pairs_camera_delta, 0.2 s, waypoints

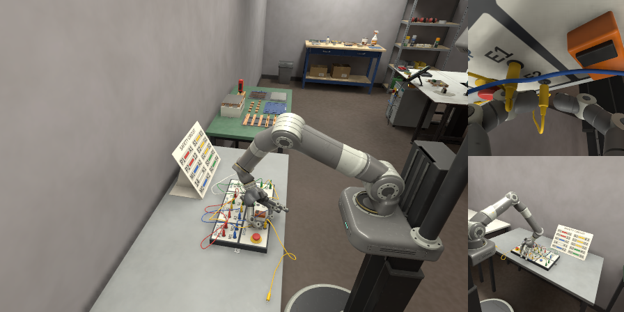R 143 312 1298, 37 93 -2, 78 -29 56, 16, tips 0 -21 158, 30 125 156, 0 19 159, -30 125 156. Base. Camera 1844, 2 -86 -51

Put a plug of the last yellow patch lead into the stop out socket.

position x=+0 y=+0 z=+0 rotation rx=+0.0 ry=+0.1 rz=+0.0 grip=+4 thumb thumb_x=+0 thumb_y=-3 thumb_z=+0 index index_x=+0 index_y=+0 index_z=+0 middle middle_x=+0 middle_y=+1 middle_z=+1 ring ring_x=+0 ring_y=+0 ring_z=+1 | base forward=+0 left=+0 turn_left=+0.0
